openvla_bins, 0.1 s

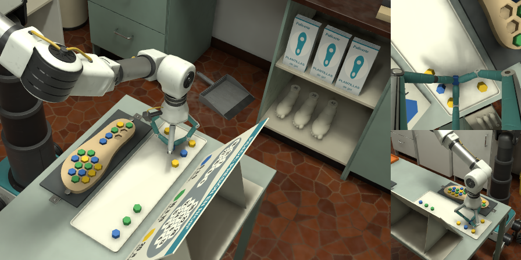R -71 62 1497, -9 71 70, 6 -70 71, 13, tips 0 -12 166, 11 6 166, -11 7 166. Camera 1143, 9 -67 -74

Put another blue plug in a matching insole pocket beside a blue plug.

126 124 124 128 130 130 0 128 128 128 127 128 128 129 128 128
